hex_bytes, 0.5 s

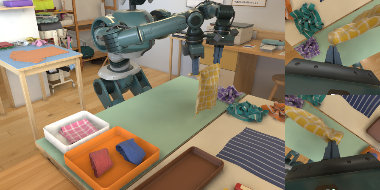R 209 326 913, 12 99 8, 3 7 -100, 3. L 332 326 1048, -7 99 -12, -99 -8 -10, 2. Base. Camera 565, 0 42 91, 100 1 0

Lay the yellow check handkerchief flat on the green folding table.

7897CD961800800800F6C78582A957800800800FA0800800800
